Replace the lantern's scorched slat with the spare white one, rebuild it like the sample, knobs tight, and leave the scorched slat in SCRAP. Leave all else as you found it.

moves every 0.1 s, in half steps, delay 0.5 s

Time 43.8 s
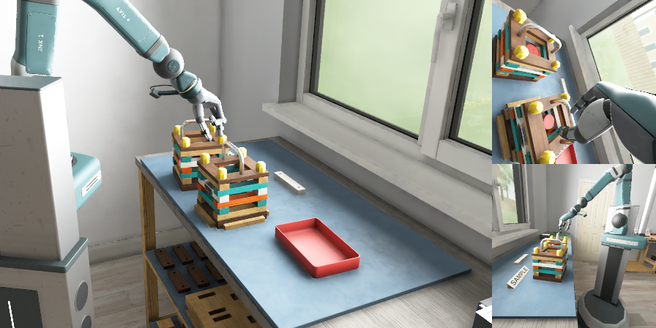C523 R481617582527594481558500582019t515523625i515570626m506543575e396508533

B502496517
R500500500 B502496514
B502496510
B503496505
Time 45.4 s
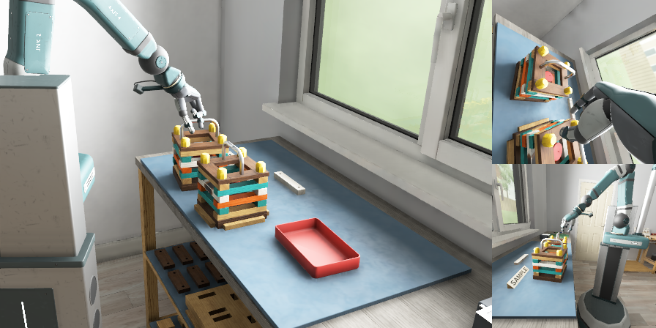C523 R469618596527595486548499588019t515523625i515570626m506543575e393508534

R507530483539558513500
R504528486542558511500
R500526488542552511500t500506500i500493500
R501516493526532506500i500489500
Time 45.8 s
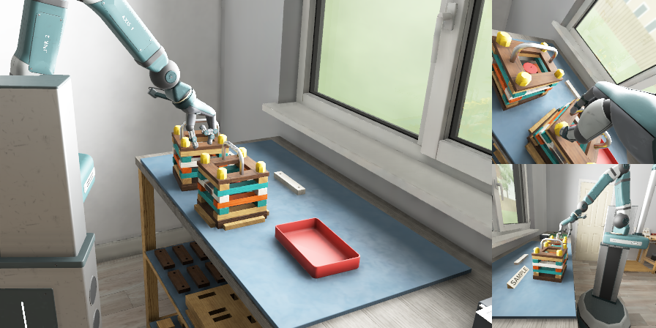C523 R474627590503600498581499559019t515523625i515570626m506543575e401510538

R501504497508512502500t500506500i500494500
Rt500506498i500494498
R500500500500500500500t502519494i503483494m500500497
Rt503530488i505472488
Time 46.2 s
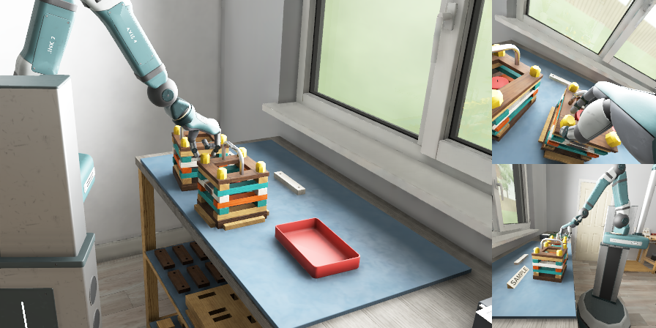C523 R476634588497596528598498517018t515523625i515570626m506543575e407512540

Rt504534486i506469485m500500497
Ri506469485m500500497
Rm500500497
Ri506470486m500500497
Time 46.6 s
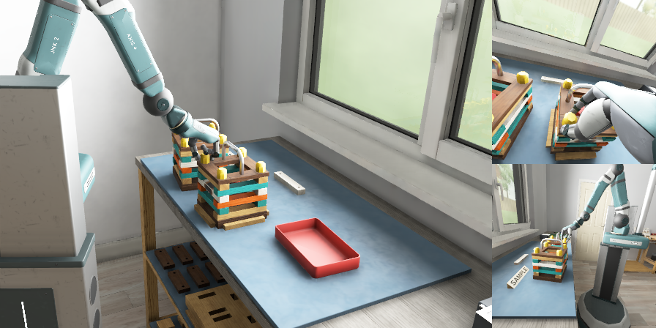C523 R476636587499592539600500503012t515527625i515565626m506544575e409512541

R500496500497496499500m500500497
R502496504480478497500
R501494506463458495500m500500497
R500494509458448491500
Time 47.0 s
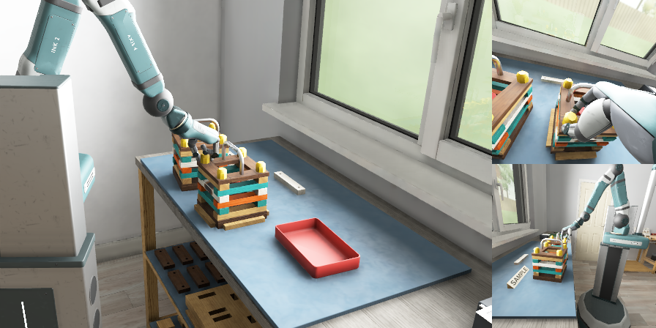C523 R476636587499592539600500503009t515529624i515563625m506544571e409513541

R500494509459444488500m500500497
R498496508462442484500
R496496509464442481500
R495498507469442476500t501530488i505472488m500501498
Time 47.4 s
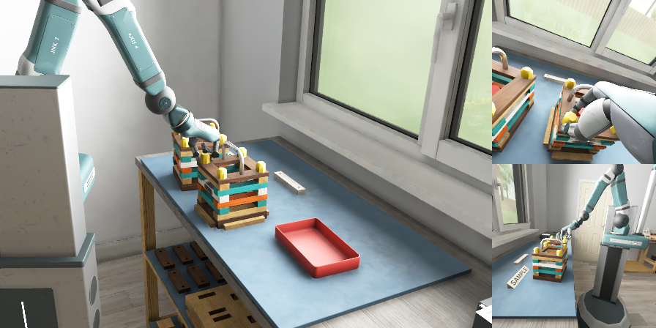C523 R476636587496595530599499514010t516529624i515563625m506544567e409512541

R492498507471442472500t500523492i504479492m500501499
R491498505471444468500t500508498i501493498
R492498502477456471500t500499500i499501500m500499501
R500498500504506503500t500497500i499503500
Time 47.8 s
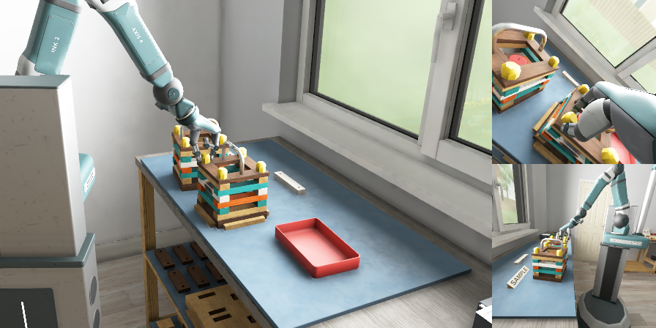C523 R476636588501600499585500553009t517529624i515563625m507544564e409512542

R507496496531562536500t499495500i499504500
R510496492548588547500t499495500i500505500m500501504
R508498489556594540500t498501500i500496500m500500511
R504502486564594529500t498501500i500495500
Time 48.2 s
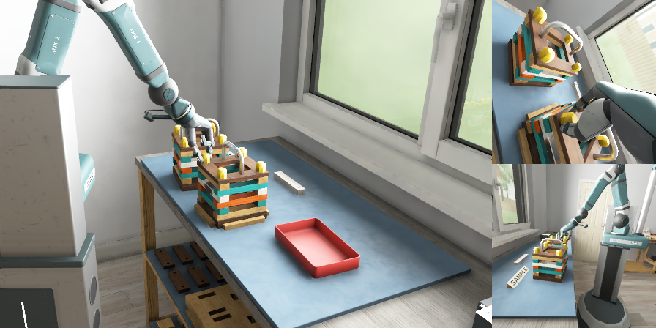C523 R475636588526595483556499583011t517528624i516564625m507545563e408512543

R501504486560580517500
R500502496513516502500t500506499i501495499m500500501
R501498506460448490500t502519495i503483494m500500497
R498496513437414477500t503530489i505472488
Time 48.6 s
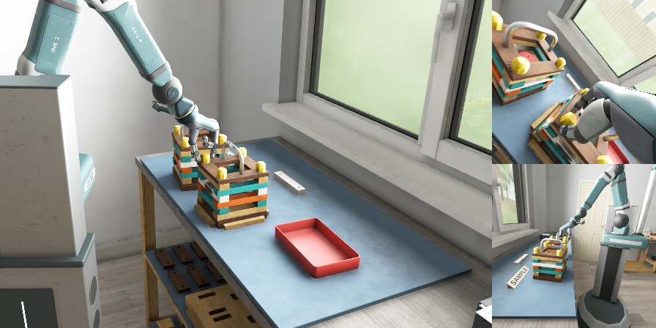C523 R476635588500600502586499551018t517523624i515569625m507544566e408512542

R495498512439404467500t502524492i504476491
R490498508446406456500t500507498i501493498m500500501
R488500507459420454500t499497501i499503501m500500502
R496498502492484490500t499495500i499505500
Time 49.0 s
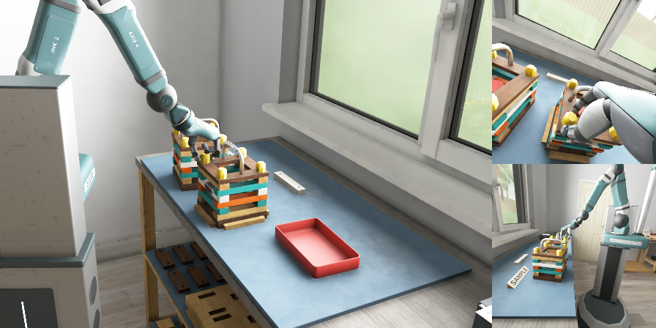C523 R476636588496597524598499522013t515527624i515565626m507544574e409512541

R505496497526552531500
R511498494547586545500i500502500m500500501
R509500491556594540500t500506500i500496500
R502500487564594529500t500509500
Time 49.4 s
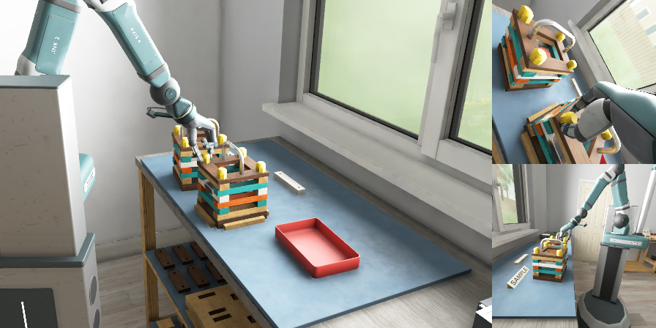C523 R476636588521597485561499579011t516528624i516564625m507544572e408512543

R499502487560580517500t500507500i500495500
R500500496513516502500t500505499i500494499
R502498508460448490500t502516495i502481494m500500498
R500498512437414477500t503527489i505471487m500500497
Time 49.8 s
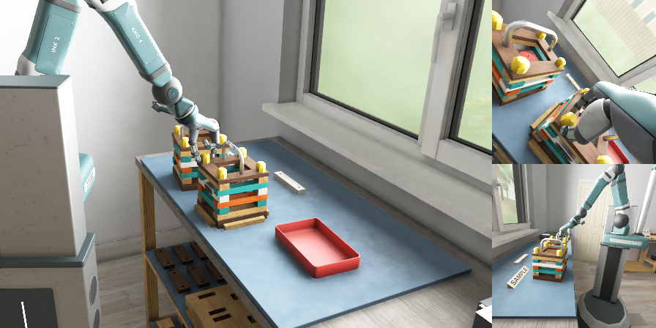C523 R476636588501600502586498551017t515524624i516568625m507544574e408512542

R495498512439406467500t502521493i504479492m500500498
R491498509446406456500t500506499i501494499m500500501
R488500507455412452500t499498501i499503501m500500502
R490500503473446467500t499496500i499505500
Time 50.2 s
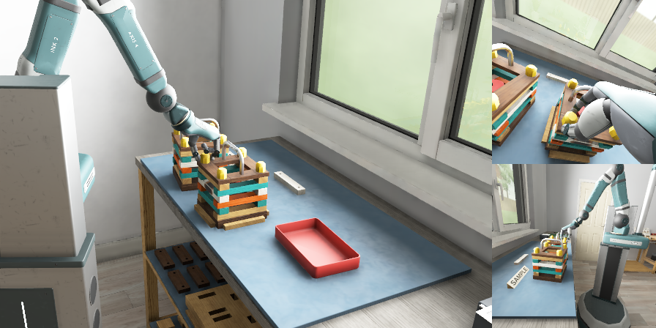C523 R476636588496597524598499522012t515528625i515566626m507544574e409512541

R495500503491480487500t499495500i500506500
Ri500504500
Rt500499500i500503500
R500500500503506505500i500501500
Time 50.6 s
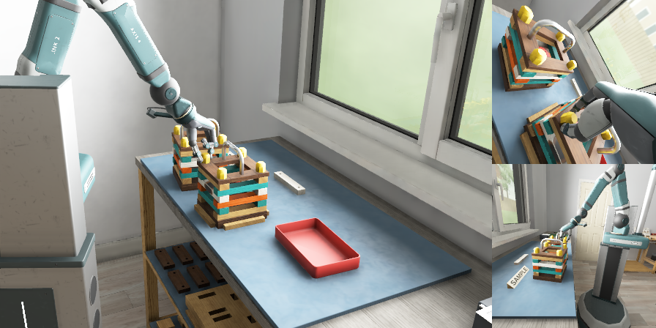C523 R476636588522597485561499579011t516528624i516564625m507544572e408512543

R505498497519538526500
R511496496536572544500i500499500m499500501
R512496493550590546500
R508498489557594537500t500506500i500493500
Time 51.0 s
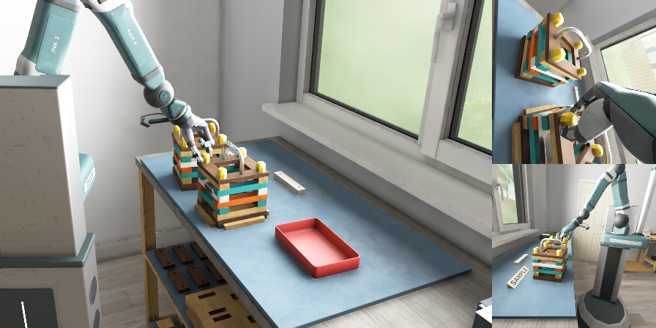C523 R475636588534592482547500588019t515523625i515570626m507544574e407512543

R503502485563594527500i500489500
R501502486560580517500i500494500
R501500497513516502500t500508498i501492498
R501498506460448490500t502523492i504478491m500500497
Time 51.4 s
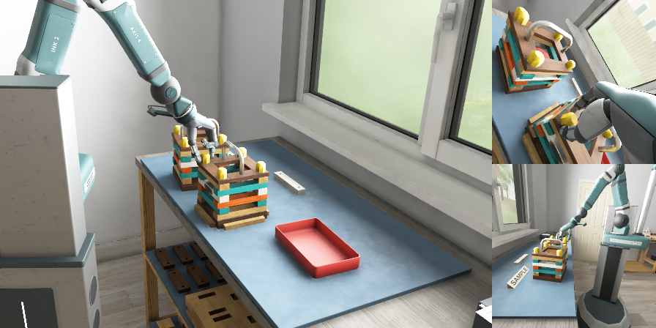C523 R476635588508599492575499566018t516524625i515570626m506544574e408512542

R500496512437414477500t502525491i504475490
R495496512439404467500t502520494i503481493m500500498
R490498510446406456500t500506499i501494499m500500501
R488500507459420454500t499498500i500502500m500500502
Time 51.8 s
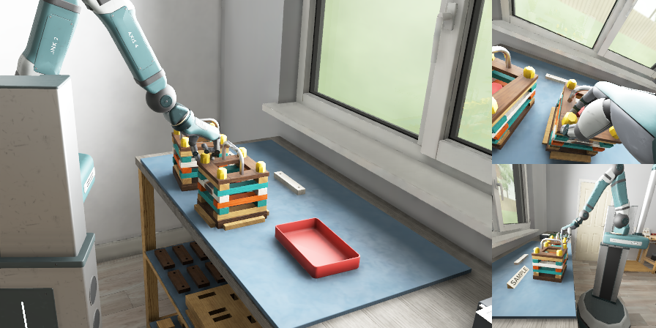C523 R475636587497595532599499512012t515527625i515566626m506544574e409512541

R496498502492484490500t499496500i500505500
R506496499526552531500t499495500i500506500m500500501
R511498494547586545500
R508500489556594540500t499507500i500495500
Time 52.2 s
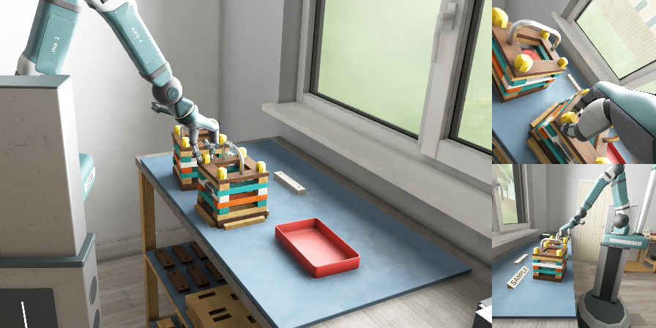C523 R476636588510599491573499568010t517528624i515563625m506544572e408512542

R502502487564594529500t499507500i499494500
R501502486560580517500t500507500i500494500
R502500495513516502500t501508498i501492498
R502498508460448490500t503523492i504477492m500500498
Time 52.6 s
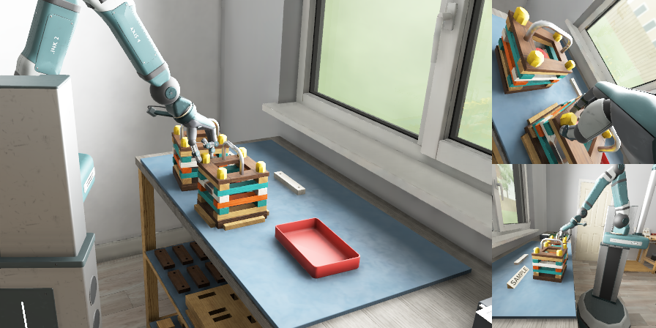C523 R476635588509599492575498566018t516524625i516569626m506544574e408512542

R501496513437414477500t503526490i504474490m500500497
R495496512439404467500t502521493i503480493m500500498
R491498509446406456500t500506499i501494499m500500501
R488500507459420454500t498498500i500502500m500500502
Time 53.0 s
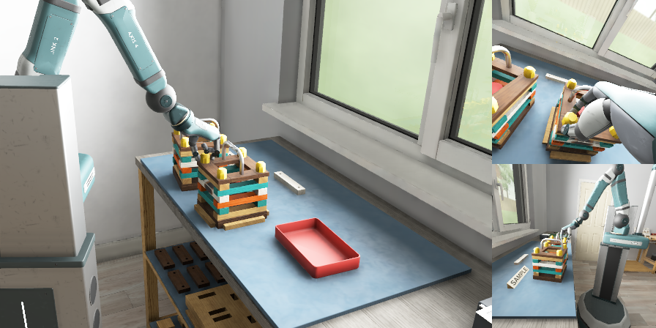C523 R475636587497595532599499512012t515528625i515566626m506544574e409512541

R496498502492484490500t498496500i500504500
R506496499526552531500t498494500i500506500
R511498494547586545500m500500501
R508500489556594540500t500506500i500495500
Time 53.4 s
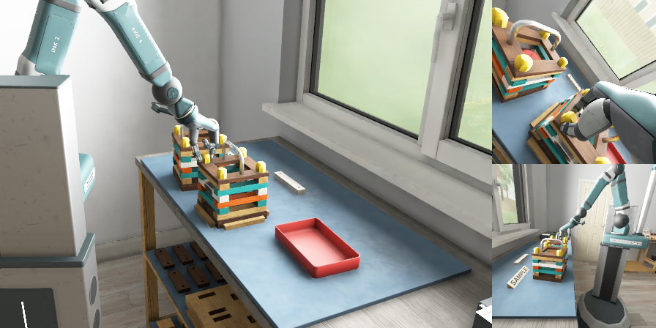C523 R476636588510599490573499568010t517529625i515564625m506544572e408512542

R502502487564594529500i500494500
R499502487560580517500i500493500
R500500496513516502500t500503499i500497499
R501498506460448490500t502517495i503481494m500500498
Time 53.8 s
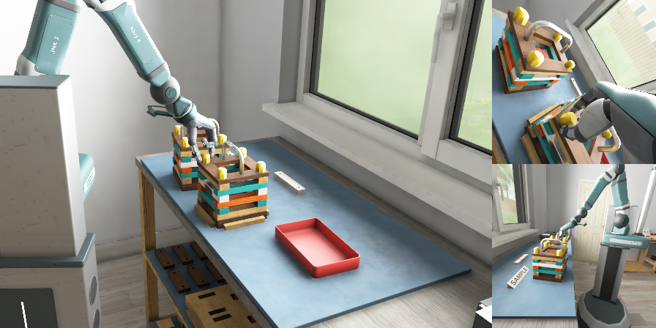C523 R476635588509599492575498566018t515524625i515569626m506544574e408512542

R500498512437414477500t503532487i506467485m500500497
R495498512439404467500t503530488i505470487m500500498
R491498509446406456500t500510498i501491498m500500501
R489500506459420454500t499497501i499503501m500500502
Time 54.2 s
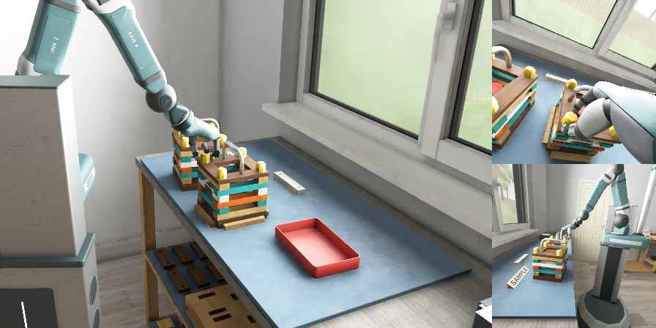C523 R475636587497595532599499512012t515528625i515567626m506544574e409512541

R496498502492484490500t499495500i499505500
R506496499526552531500t499494500i500507500
R511498494547586545500i500505500
R509500491556594540500t499508500i500494500
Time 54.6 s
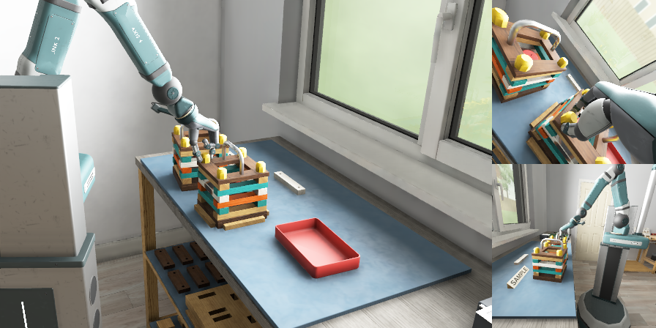C523 R476636588510599490573499568010t516529625i516564625m506544572e408512542

R502502487564594529500t500508499i500493499
R499502487560580517500t500508499i500492499
R500500496513516502500t500504499i500497499
R501498506460448490500t502518495i502482495m500500499
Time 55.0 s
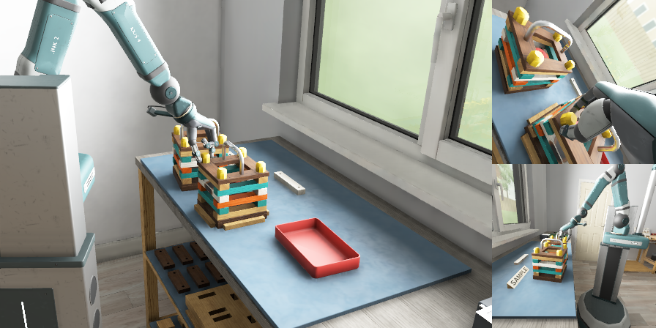C523 R476635588509599492575498566018t515524625i515570626m506544574e408512542

R500496512437414477500t504532487i506468486m500500497
R495498512439406467500t503529489i505472489m500500498
R491500509446406456500t500509498i501491498m500500501
R490500508457420455500t499498500i499503500
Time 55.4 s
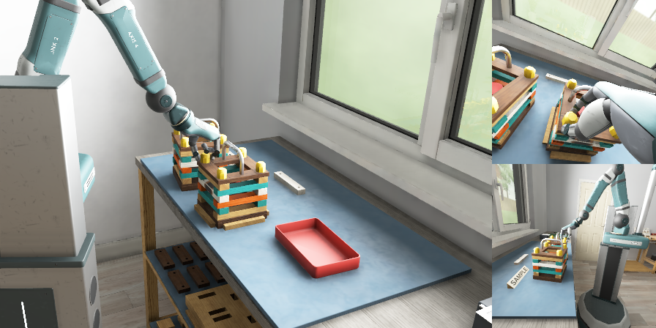C523 R475636588497595532599499512012t514528625i515567626m506544574e409512541

R497498504491484491500t499495500i498505500
R506496499526552531500t499495500i500506500
R510498492547586545500
R508500489555594538500t500508500i500495500m500500501
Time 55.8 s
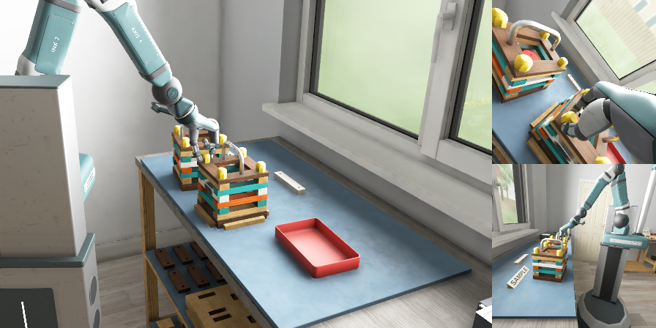C523 R476636588510599491573499568010t516529625i516564625m506544572e408512542

R502502487564594529500t500508500i500490500
R499502487561580516500i500494500
R503500496513516502500t501510498i501492498
R501498506458448491500t503524491i504478491m500500497
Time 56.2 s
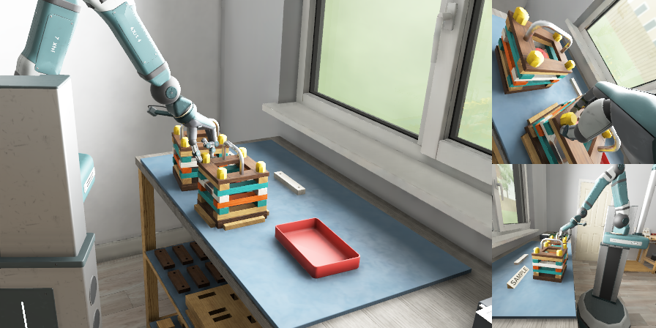C523 R476635588508599492575499566017t515524625i515570626m506544574e408512542

R500498512437414477500t503527490i504475490
R495498512441404466500t502519493i503482494m500500498
R491498509446406456500t500506499i501495499m500500501
R489500508455414452500t499498501i500502501m500500502
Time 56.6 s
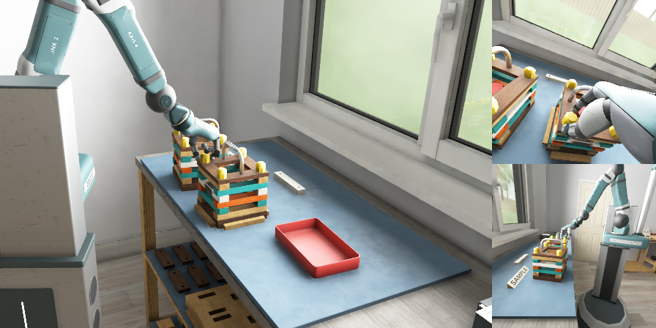C523 R475636587497595532599499512012t515529625i515566626m507544574e409512541

R491500505473446467500t499496500i500504500m500500502
R495500503491480487500t499495500i500506500
Rt499494499i500506499
R500500500t499497499i500503500
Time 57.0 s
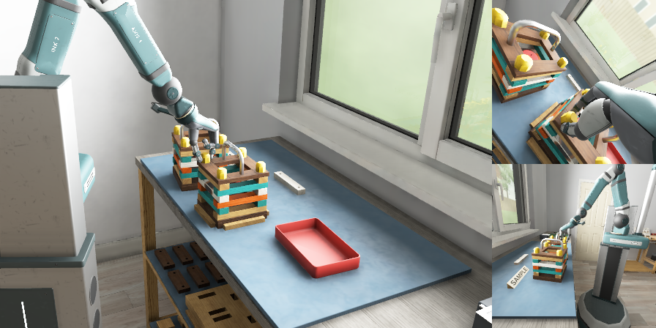C523 R476636588510599491573499568010t517529625i515564625m507544572e408512542

R500500500503506505500i499500500
R506498499518538524500t500501500i500498500
R511496496536572544500t500501500
R512496493548590547500
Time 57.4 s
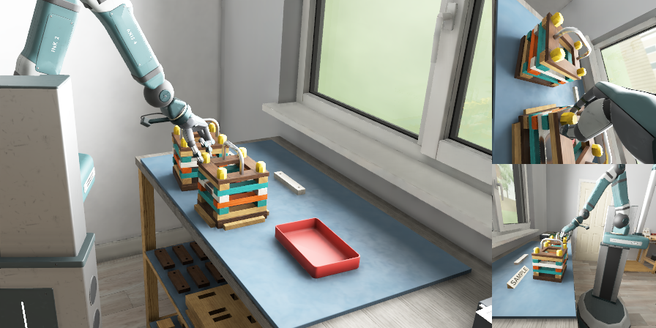C523 R475636588534592482547500588017t516524625i515569626m507544574e407512543

R508498489557596537500t500506500i500494500
R502502487565594526500t500504499i500495499
R499502487560580517500t501517496i502484496m500499498
R501500497511516503500t500504499i500496499m500499500
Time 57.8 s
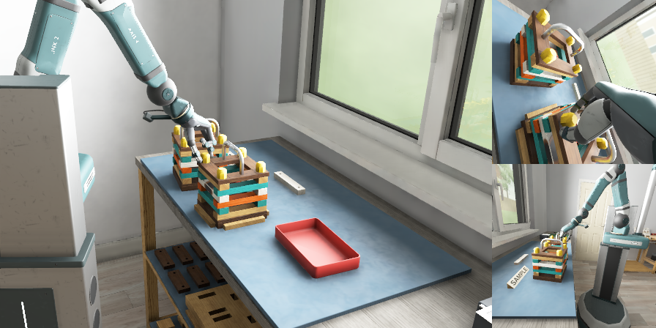C523 R475635588519597486563499578020t515523624i515571625m507544574e407512543

R501498506460448490500t502519494i503481494m500500498
R500496512437414477500t504533486i506468485m500500497
R495498512439404467500t503531488i505470487m500500498
R491500509446406456500t500510497i501490497m500499501
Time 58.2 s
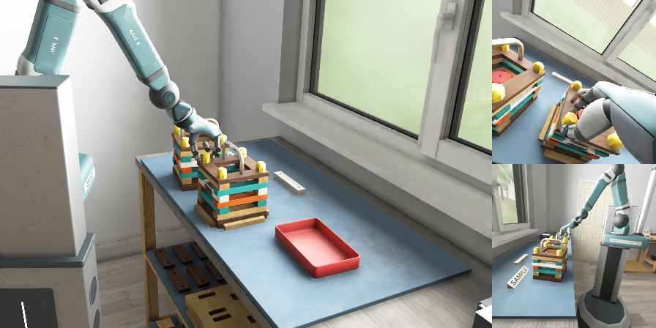C523 R476635588496596526598499519014t515526624i515566625m507544574e408512541

R489500506459420454500t499498500i500503500m500500502
R496498502492484490500t498497500i499504500m500500502
R506496499526552531500
R511498494547586545500t499499500
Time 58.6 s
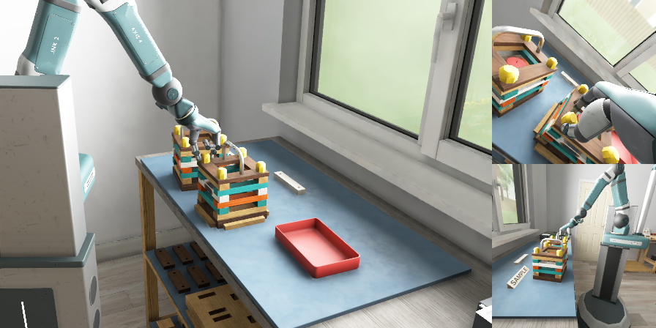C523 R476636588502600500584499554010t517528624i515564624m507544571e408512542

R509500491556594540500i500497501m499500501
R502502487564594529500t501507499i501496500
R501502486560580517500t502524494i503480494m500500498
R500500496513516502500t504538485i506467484m500500497
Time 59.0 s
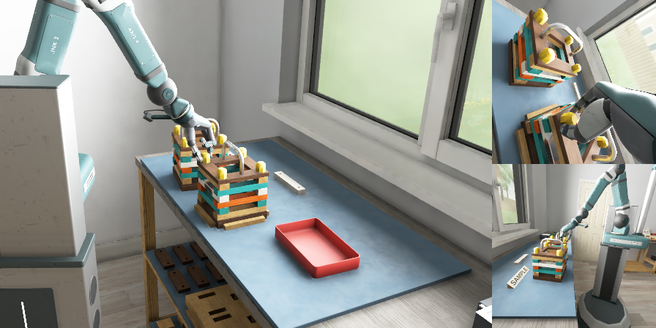C523 R475635588519597486563498577015t516526624i515567624m507543573e407512543

R501498506460448490500t505540481i507463480m500500497
R500496512437414477500t505540481i507462480m500500497
R497496511439404467500t502530488i505473488
R492498507444404456500t497508498i501493498m500500501
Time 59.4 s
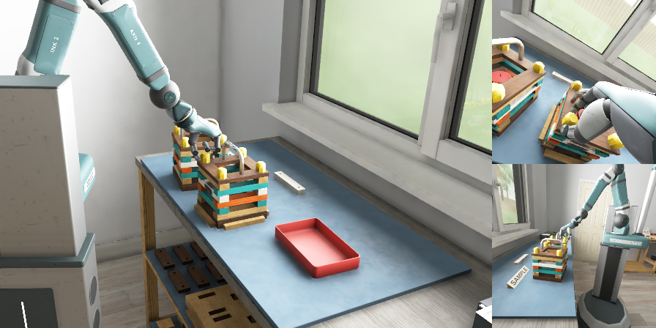C523 R476635588496596526598499519013t516527624i516566625m506543574e408512541

R490504503456418453500t494489503i499510503
R499504498490482490500t493480505i498515504m500500502
R508502493524550532500m500500502
R510504490546586546500
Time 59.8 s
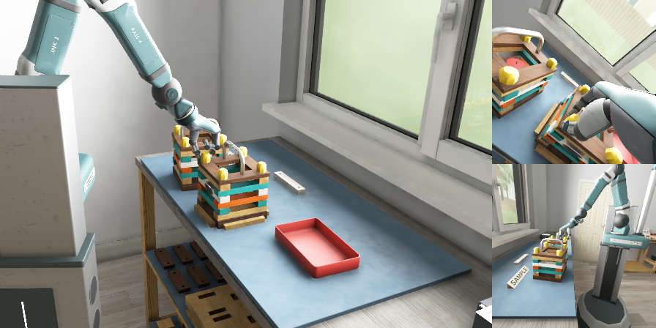C523 R475635588501600500585499553003t520533623i516560623m506543570e408512542

R508504486556594540500t493495503i500498501m500500503
R506502485563594527500t494500501
R501502486560578517500t497504500i500496500
R501500497511516503500i500497500
